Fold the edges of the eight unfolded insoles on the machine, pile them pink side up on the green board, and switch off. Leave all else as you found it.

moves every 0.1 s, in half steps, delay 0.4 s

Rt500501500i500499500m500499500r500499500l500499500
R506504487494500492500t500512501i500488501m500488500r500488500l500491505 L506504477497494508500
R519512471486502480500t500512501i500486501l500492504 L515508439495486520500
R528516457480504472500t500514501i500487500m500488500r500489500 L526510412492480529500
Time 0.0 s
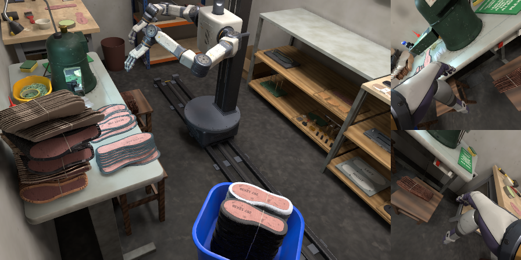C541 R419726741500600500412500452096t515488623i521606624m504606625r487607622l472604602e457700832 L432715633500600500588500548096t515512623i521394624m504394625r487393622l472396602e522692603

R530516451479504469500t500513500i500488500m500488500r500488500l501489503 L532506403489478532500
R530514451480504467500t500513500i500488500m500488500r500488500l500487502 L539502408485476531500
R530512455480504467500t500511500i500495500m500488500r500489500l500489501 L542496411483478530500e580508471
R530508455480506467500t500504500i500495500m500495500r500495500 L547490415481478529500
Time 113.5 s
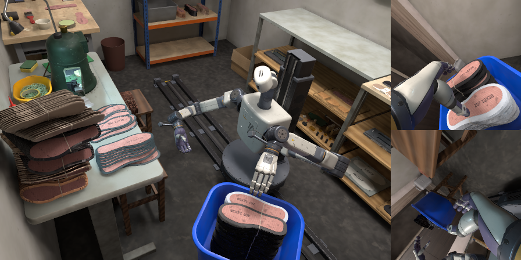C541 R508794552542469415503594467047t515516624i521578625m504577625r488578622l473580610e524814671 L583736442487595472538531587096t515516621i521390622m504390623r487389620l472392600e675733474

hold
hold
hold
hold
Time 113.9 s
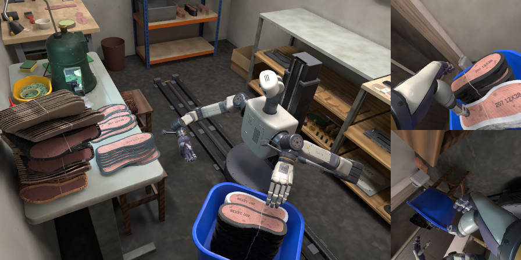C541 R515794538545469416504594467047t515516624i521578625m504577625r488578622l473580610e526814657 L595736431489595471535531589096t515516621i521390622m504390623r487389620l472392600e685733467

hold
L476508485503498499500
L453514471507496498500
L437518461510494495500
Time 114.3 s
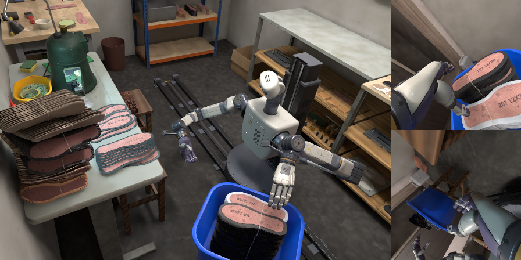C541 R515794537545469417504594467047t515516624i521578625m504577625r488578622l473580610e526814656 L596736431489595471534531589096t515516621i521390622m504390623r487389620l472392600e686733466

L439518462510494497500
L439518462510496497500
L443518463509496499500
L462510474
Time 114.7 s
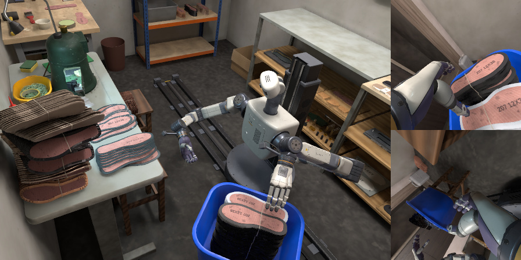C541 R515794537545469417504594467047t515516624i521578625m504577625r488578622l473580610e526814656 L592738428490596473533529590096t515516621i521390622m504390623r487389620l472392600e683729467

L484504490
hold
hold
hold
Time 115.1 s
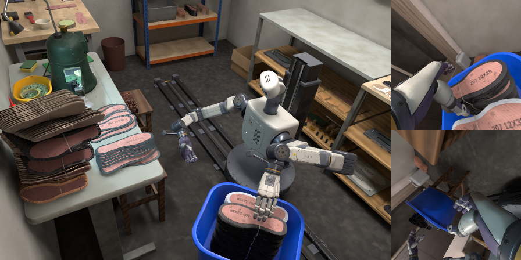C541 R515794537545469417504594467047t515516624i521578625m504577625r488578622l473580610e526814656 L580741421494598480531521593096t515516621i521390622m504390623r487389620l472392600e671720467

hold
hold
L502500501
hold
L502498501
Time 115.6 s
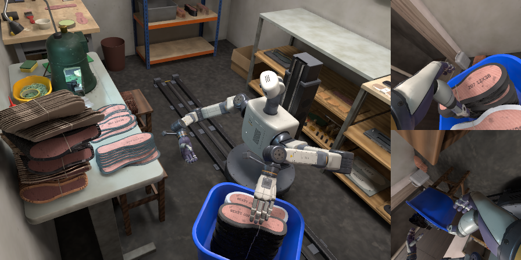C541 R515794537545469417504594467047t515516624i521578625m504577625r488578622l473580610e526814656 L578742419493598480530521593096t515516621i521390622m504390623r487389620l472392600e669719466

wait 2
L500518500
L501536498
L501546498501500498500
L501544498
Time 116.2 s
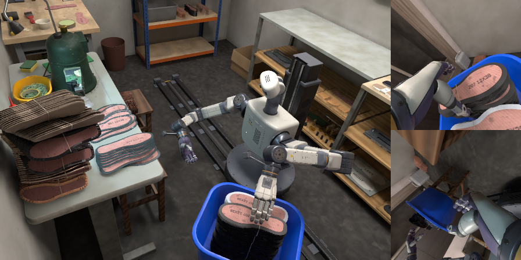C541 R515794537545469417504594467047t515516624i521578625m504577625r488578622l473580610e526814656 L578742419493598480530521593096t515516621i521390622m504390623r487389620l472392600e669719466

L499546497
L499546496
L501546496
L501542498
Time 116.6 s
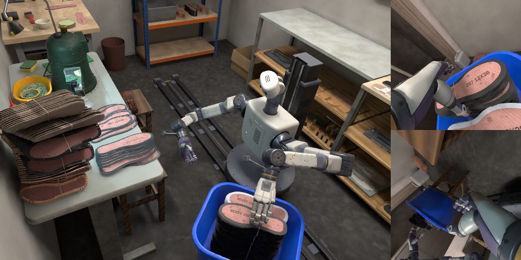C541 R515794537545469417504594467047t515516624i521578625m504577625r488578622l473580610e526814656 L578748419494598480530521593096t515516621i521390622m504390623r487389620l472392600e670722465

L501526498
hold
L500502500
hold
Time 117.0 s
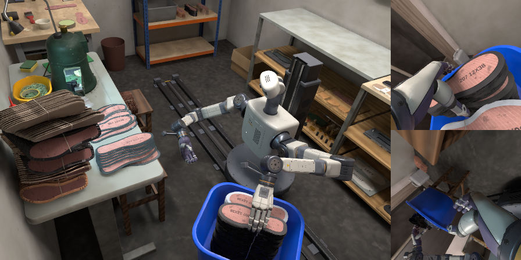C541 R515794537545469417504594467047t515516624i521578625m504577625r488578622l473580610e526814656 L578757419494598480530521593096t515516621i521390622m504390623r487389620l472392600e671726462

hold
Lt500493503i499500500m500505502r500505502l500505503
Li500499500
Li501500500m500505501r500505501
Lt500497501i500501500m500504500r500505500
Lm500505500r500505500
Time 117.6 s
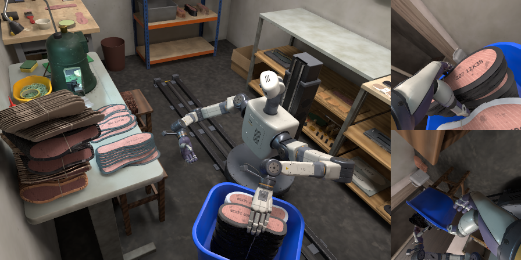C541 R515794537545469417504594467047t515516624i521578625m504577625r488578622l473580610e526814656 L578759418494598480530521593096t515516621i521389621m504390623r487389620l472392600e672727462

Lm500506500r500506500
Lt500494500i500499500m500506500r500506500
Lm500506500r500506500
Lt500495500m500506500r500506500l500496498
Lt500495500m500501500r500506500
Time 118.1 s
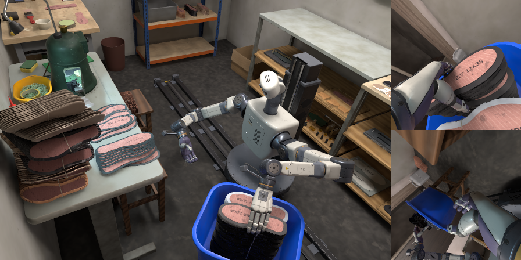C541 R515794537545469417504594467047t515516624i521578625m504577625r488578622l473580610e526814656 L578760418494598480530521593096t515509624i521389621m504398625r487399621l472397602e671727462

Lt500494500r500501500
Lt500495500
Lt500495500
Lt500493500
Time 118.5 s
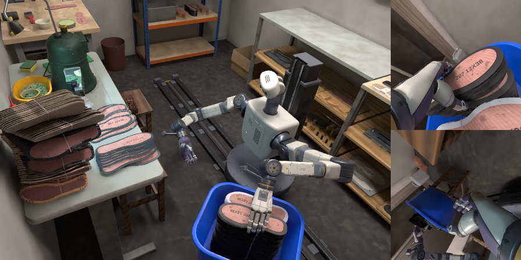C541 R515794537545469417504594467047t515516624i521578625m504577625r488578622l473580610e526814656 L578760418494598480530521593093t515503624i521387621m504404625r487405621l472396602e671727462

Lt500492500i500505502m500502500r500496500l500502501
Lt501480499i500511504m500506500l500503502
Lt502468496i500517505m500510500
Lt502465495i500517505m500511500r500501500
Lt503462493i500519505m500515499r500505501l500501501
Lt503461492i500521506m500516499l500501501
Lr500505500
Lm500515499
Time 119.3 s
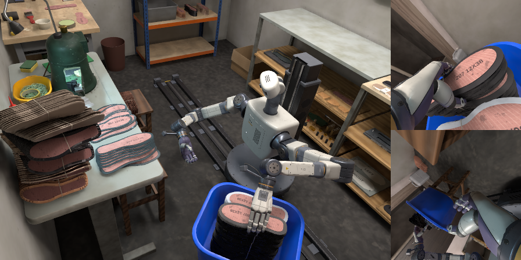C541 R515794537545469417504594467047t515516624i521578625m504577625r488578622l473580610e526814656 L578759419494598480530520593081t515494624i521391622m504405625r487402621l472395602e672727462

Lt503461493m500514499l500502501
L499498502
L500480500i500521506r500503500l500502501
L500460500t503460492l500503501
L501442503
L506436506i499519505m501511499r500499500l500503501
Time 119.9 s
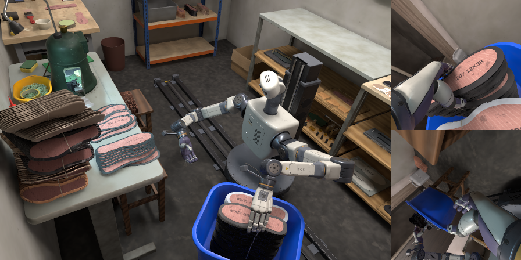C541 R515794537545469417504594467047t515516624i521578625m504577625r488578622l473580610e526814656 L578759418494598480530521593081t515494624i521391623m504406625r487407622l472399604e672727462

L514440513
L524446521m501509499r501500500
L537452534499504502500r500503500l499499500
L548454544500506500500
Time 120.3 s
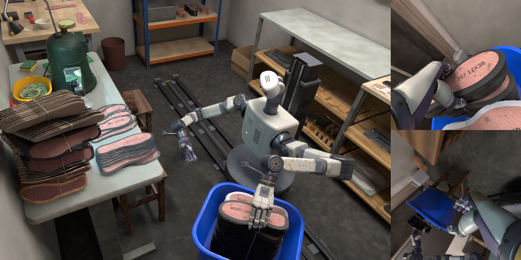C541 R515794537545469417505594467047t515516624i521578625m504577625r488578622l473580610e526814656 L578752419494598481530520593082t515497624i521392623m504409626r487409622l473404607e671724464

L559458550500508500500i499518505m500508499r499500500
L558462552500508500500r500497500
L541476535500506500500
Lr500501500
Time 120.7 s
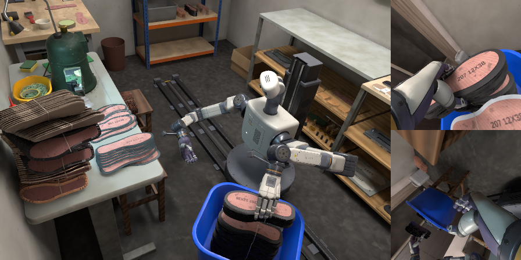C541 R515794537545469417504594467047t515516624i521578625m504577625r488578622l473580610e526814656 L585741425493598480532521592082t515497624i521391623m504409626r487410621l472405607e676723467

Lr500505500
hold
Li499517505r500498500
hold
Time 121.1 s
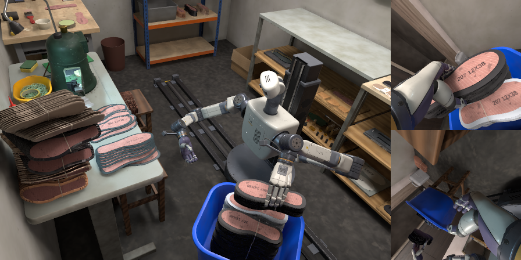C541 R515794537545469417504594467047t515516624i521578625m504577625r488578622l473580610e526814656 L594736432492598480536521591082t515497624i521391623m504409626r487407622l472404607e683727468

hold
Lm501509499r500502500
hold
hold
Li499516504r500499500
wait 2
Lr500501500
hold
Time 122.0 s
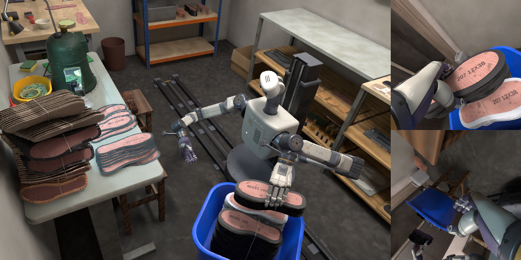C541 R515794537545469417504594467047t515516624i521578625m504577625r488578622l473580610e526814656 L593736432493598481536521591082t515497624i521391623m504409626r487408622l472404607e683727468

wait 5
B500498499
Li498516505l501500500 B500494497
B500488493
B501481489
B501474485
B501468481
L501494503 B502462477
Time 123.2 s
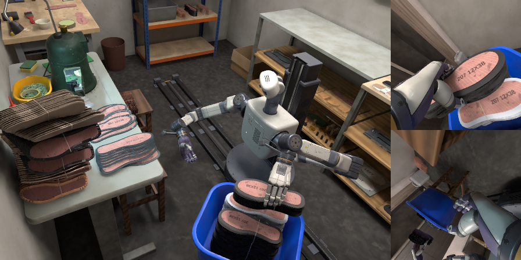C541 R514794539545469416504594467047t515516624i521578625m504577625r488578622l473580610e526814657 L592736433492598481536521591082t515497624i520392623m504409626r487409621l473404607e682727468

B503456475
Li499514504l499500500 B505450472
B506446469
B507442466
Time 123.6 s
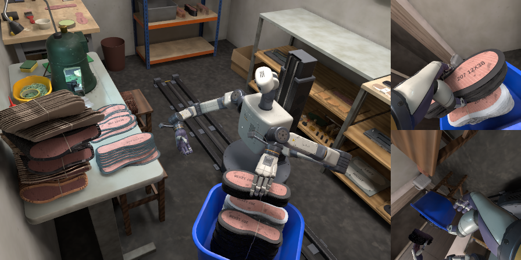C541 R507794555541469414503594467047t515516624i521578625m504577625r488578622l473580610e524814670 L579736446491598481541521589082t515496624i520391623m504408626r487409621l473404606e672727475

Ll500501500 B509438464
B512434462
B515432461
B517431460
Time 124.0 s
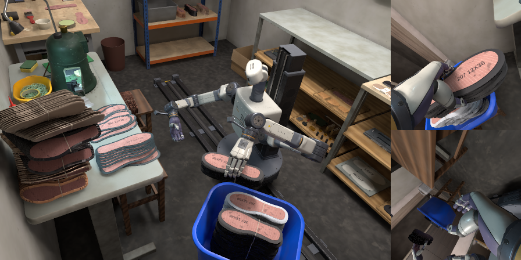C541 R493794584533469411500594467047t515516624i521578625m504578625r488578622l473580610e520814697 L555736469490598482548521585082t515496624i520390622m504408626r487409621l472404607e652727490

Lt501457492m502509499r500499500l500499500 B518430459
B521428458
B524430459
Lr500502500 B526430458
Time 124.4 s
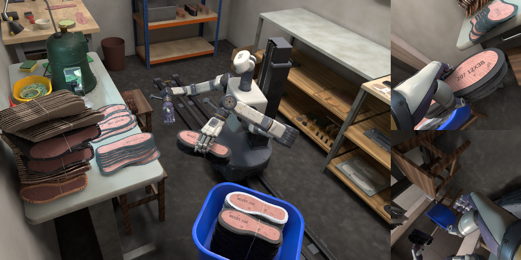C541 R474794629522469407496594467047t515516624i521578625m504577625r488578622l473580610e515814741 L521736507488598483559521578082t516496624i520390622m504409626r487409621l472406607e617727518

B527433459
B529435460
Li499514504r500499500 B530438462
B529443464
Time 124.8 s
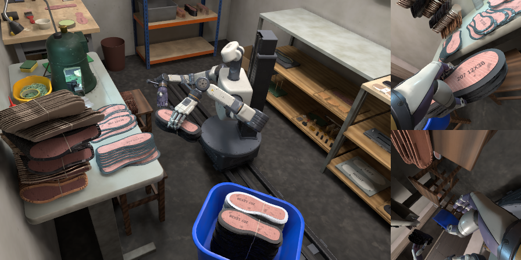C541 R459794668512469406492594468047t515516624i521578625m504577625r488578622l473580610e513814770 L493736541486598485567521571082t515496624i520390622m504408626r487408622l473404607e593727539

B529446465
Lm501510499r500502500 B529451467
B528456470
B525462473
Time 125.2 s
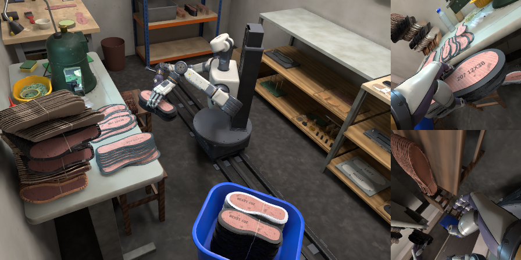C541 R445794709501469405488594469047t515516624i521578625m504577625r488578622l473580610e511814805 L465736580484598486575521563082t515496624i521390622m504408626r487408621l473404607e564727566

Lr500499500l499500500 B523466476
B520472480
B517477483
Lr500502500l500501500 B514482487
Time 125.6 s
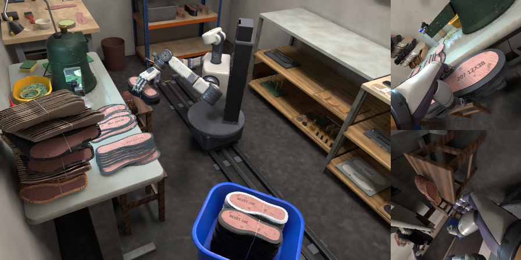C541 R435794745491469405485594470047t515516624i521578625m504577625r488578622l473580610e511814838 L440736615483598488581521555082t515496624i521390622m504408626r487409621l473404607e535727594

B510487490
B506492494
Li499513504r500499500l499500500
hold
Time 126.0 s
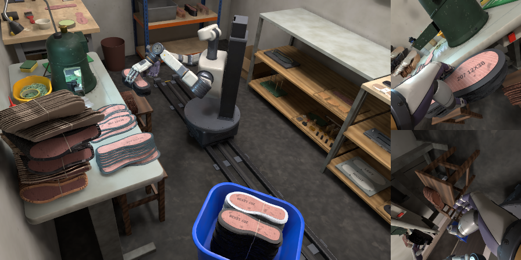C541 R431794762486469406484594471047t515516624i521578625m504577625r488578622l473580610e511814849 L430736631483598489583521551082t515496624i521390622m504408626r487408621l472404607e524727605

hold
Lr500502500
hold
hold
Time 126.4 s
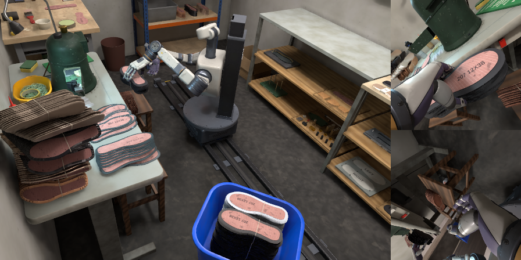C541 R429794767485469406483594471047t515516624i521578625m504577625r488578622l473580610e511814854 L427736636482598489584521550082t515496624i520390622m504408626r487408621l472405607e519727610

L508540488499500504500r500499500
L514578477496500505500
L512588477498502506500
L510562484498502506500r500502500
L510548491496502505500e486588480
